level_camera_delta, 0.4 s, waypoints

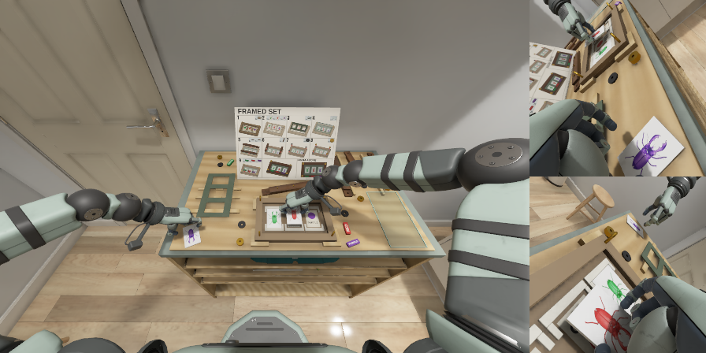R 104 551 332, 0 100 -1, -100 0 0, 30, tips 13 11 91, 13 69 92, 6 38 53, -8 36 47. L -256 551 271, 0 100 0, -92 0 -39, 39, tips 13 -4 96, 13 -74 98, 6 -36 62, -9 -34 56. Base. Head 0 47. Camera 1450, 0 73 68, 100 0 0

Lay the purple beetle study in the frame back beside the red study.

R500506499494500504485t500504499i501494499m500500500r500499501 L501516499500500500499t500500500m500500500r500500499 B500500500
